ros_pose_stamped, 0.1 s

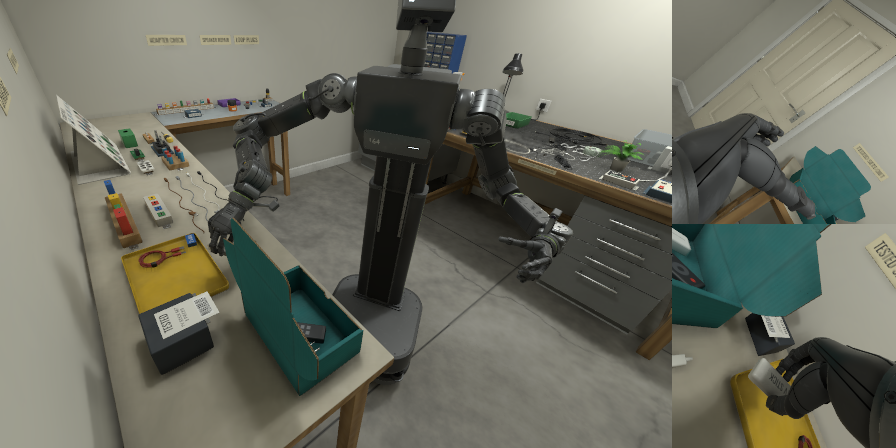R 524 -333 111, 19 -24 -95, 98 3 19, 25, tips 12 19 105, 20 56 106, 5 57 105, -8 34 49, -18 33 44. L 345 344 193, 42 -90 11, -91 -42 4, 81, tips 13 10 103, 18 -89 104, 3 -89 105, -11 -90 102, -24 -88 86. Base. Camera 1003 146 627, -78 -28 -57, -37 93 4
right_pose: {position: {x: 0.5240, y: -0.3331, z: 0.1113}, orientation: {x: 0.696, y: 0.701, z: -0.019, w: 0.156}}
right_gripper: {position: 0.0252}
right_thumb: {thumb_x: 0.0125, thumb_y: 0.0185, thumb_z: 0.1046}
right_index: {index_x: 0.0202, index_y: 0.0560, index_z: 0.1058}
right_middle: {middle_x: 0.0054, middle_y: 0.0565, middle_z: 0.1052}
right_ring: {ring_x: -0.0079, ring_y: 0.0339, ring_z: 0.0486}
right_little: {little_x: -0.0178, little_y: 0.0330, little_z: 0.0438}
left_pose: {position: {x: 0.3452, y: 0.3437, z: 0.1930}, orientation: {x: 0.569, y: -0.349, z: 0.620, w: 0.412}}
left_gripper: {position: 0.0806}
left_thumb: {thumb_x: 0.0126, thumb_y: 0.0103, thumb_z: 0.1033}
left_index: {index_x: 0.0178, index_y: -0.0890, index_z: 0.1043}
left_middle: {middle_x: 0.0033, middle_y: -0.0895, middle_z: 0.1053}
left_ring: {ring_x: -0.0106, ring_y: -0.0901, ring_z: 0.1021}
left_little: {little_x: -0.0236, little_y: -0.0879, little_z: 0.0857}
base: {forward: 0.0000, left: 0.0000, turn_left: 0.000}

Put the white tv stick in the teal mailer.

right_pose: {position: {x: 0.5143, y: -0.2685, z: 0.1227}, orientation: {x: 0.634, y: 0.758, z: 0.007, w: 0.154}}
right_gripper: {position: 0.0101}
right_thumb: {thumb_x: 0.0142, thumb_y: 0.0343, thumb_z: 0.1011}
right_index: {index_x: 0.0188, index_y: 0.0465, index_z: 0.1027}
right_middle: {middle_x: 0.0054, middle_y: 0.0499, middle_z: 0.1031}
right_ring: {ring_x: -0.0080, ring_y: 0.0347, ring_z: 0.0473}
right_little: {little_x: -0.0177, little_y: 0.0338, little_z: 0.0433}
left_pose: {position: {x: 0.3448, y: 0.3436, z: 0.1932}, orientation: {x: 0.569, y: -0.349, z: 0.621, w: 0.412}}
base: {forward: 0.0000, left: -0.0001, turn_left: 0.000}
